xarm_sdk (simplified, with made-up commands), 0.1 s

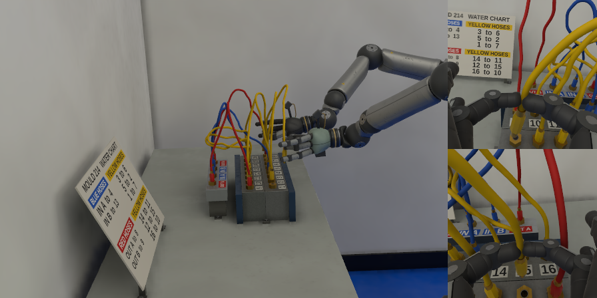R 824 -133 196, 98 -1 -21, 0 -100 1, 0, tips 0 -10 128, 23 77 145, 0 7 129, -23 78 145. L 777 132 241, 100 0 -7, 0 -100 0, 0, tips 0 9 127, 23 -78 145, 0 -8 130, -23 -78 145. Base. Camera 913 1714 726, 3 -95 -30, -100 -1 -5
right.set_servo_cartesian([824.2, -132.7, 196.0, 178.2, -78.1, 1.5])
right.set_gripper_position(0)
right.move_thumb(0.0, -10.4, 127.6)
right.move_index(23.0, 77.2, 145.1)
right.move_middle(0.0, 6.6, 129.4)
right.move_ring(-23.0, 77.8, 145.2)
left.set_servo_cartesian([776.7, 131.7, 240.5, 179.0, -85.7, 0.7])
left.set_gripper_position(0)
left.move_thumb(0.0, 9.1, 127.2)
left.move_index(23.0, -77.6, 144.8)
left.move_middle(0.0, -8.0, 130.0)
left.move_ring(-23.0, -77.9, 145.1)
base.move(0.0, 0.0, 0.0)

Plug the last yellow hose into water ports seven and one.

right.set_servo_cartesian([824.2, -133.1, 196.7, 178.5, -78.1, 1.3])
right.move_thumb(0.0, 5.3, 116.9)
right.move_index(23.0, 77.3, 145.0)
right.move_middle(0.0, -18.9, 110.1)
right.move_ring(-23.0, 77.5, 145.3)
left.set_servo_cartesian([776.4, 131.5, 240.6, 178.2, -85.7, 1.5])
left.move_thumb(0.0, -5.8, 117.1)
left.move_index(23.0, -77.7, 144.7)
left.move_middle(0.0, 18.1, 109.4)
left.move_ring(-23.0, -77.8, 144.6)
base.move(-0.1, 0.0, 0.0)
